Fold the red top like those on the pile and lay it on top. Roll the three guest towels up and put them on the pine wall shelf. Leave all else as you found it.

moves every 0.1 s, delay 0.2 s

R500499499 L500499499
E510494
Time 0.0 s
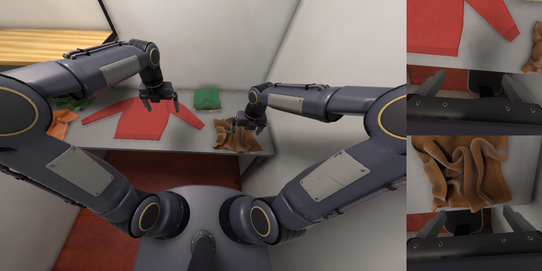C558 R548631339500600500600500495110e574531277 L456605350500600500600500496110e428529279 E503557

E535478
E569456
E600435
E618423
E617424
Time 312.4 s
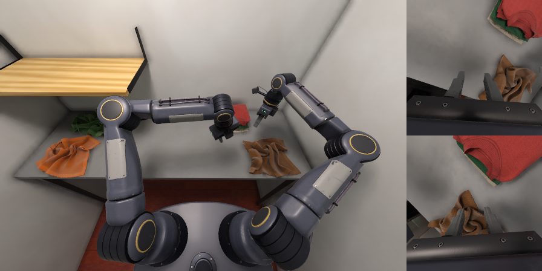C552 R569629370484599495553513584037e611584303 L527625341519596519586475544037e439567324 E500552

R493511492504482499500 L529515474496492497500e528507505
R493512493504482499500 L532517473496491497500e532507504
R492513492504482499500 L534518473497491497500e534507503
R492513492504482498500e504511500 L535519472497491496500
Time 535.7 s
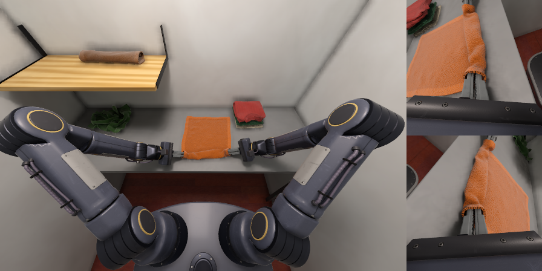C552 R532658346422559522470434569003e588552301 L473658342576559528492551414003e402555297 E500552

R501498499 L500498499
R502497498 L498498499
R504497498 L496497499500501500500
R507497498501499500500 L492497499
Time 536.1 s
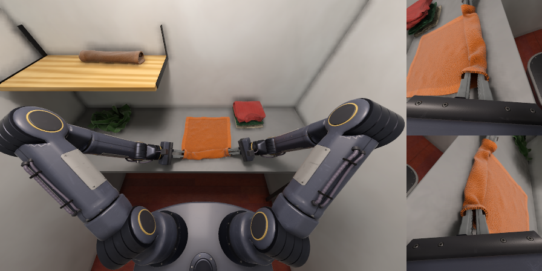C552 R533657346422559522470434569013e588552300 L473657342576559528492551414013e402555296 E500552

R511497499501498500500 L489497498501502501500
R515497498501498499500 L485497498502502501500
R518496498502498499500 L482496498502503501500
R520495498502497499500 L479496498502503501500
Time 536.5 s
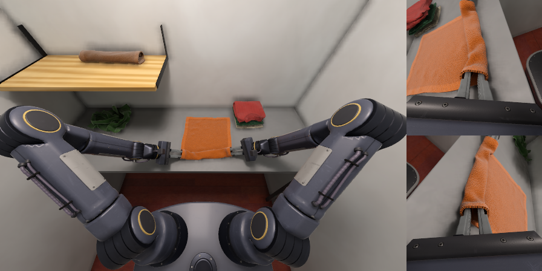C552 R538656345422559521468434568013e588551299 L467656341576559527489552416013e403553294 E500552

R521496498502497500500 L480496497502503501500
R514498498 L487497498501502500500
R506499498501499500500
hold
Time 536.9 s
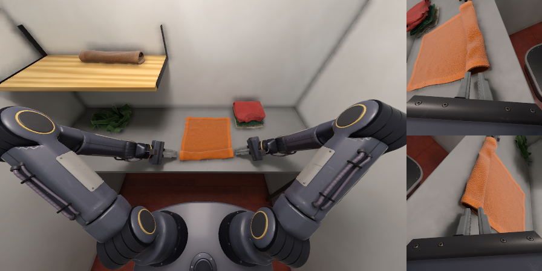C552 R545655345422559520466432565013e590551297 L461655341577559525486554417013e402551292 E500552

hold
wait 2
R499499499
hold
hold
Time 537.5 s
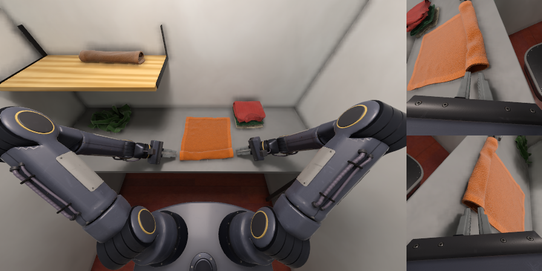C552 R544655345422559520466432565013e590551297 L461655341577559525486554417013e402551292 E500552

hold
R500498500512490498500 L499498500515514504500
R501496501523480495500 L498496500530528508500
R501495501529474494500 L498495501538535509500e490507498
R502495501530474494503 L498495501539535509503e489508497
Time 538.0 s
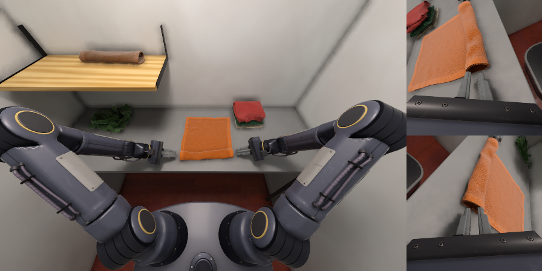C552 R544654345421558519459427554013e591551297 L461655341578559523474563427013e401552292 E500552

R501496500531473495500 L498496501539535508500e489508498
R501496500532474495500 L499496500538534507500
R500497500532474495500 L499497500538532506500
R501497500533474495500 L499497499539532506500
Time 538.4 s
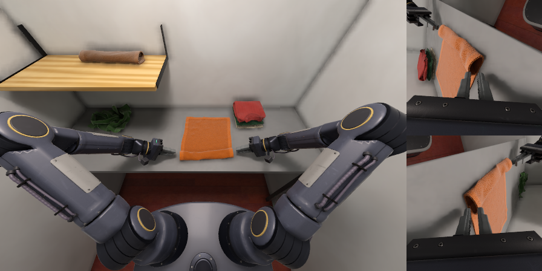C552 R545653345419558514442419501016e594552296 L460653342580558515443582490016e397555291 E500552

R500498500535472495500 L499498500541532506500
R500499500536472495500 L500498500540531505500
R500499500537472495500 L500499499540531505500e485513495
R500499500539470495500 L500499499542532505500
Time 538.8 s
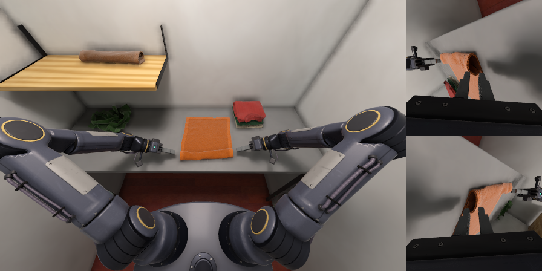C552 R545652346419557511447436444016e597554295 L460652342581558510448563558016e393558289 E500552

R500499499540470496500e514509495 L500499499543532504500
R500499499541469496500 L501499499543533504500
R501499499542468496500 L501499499544533504500
R500499500543467495500 L500499499544533504500
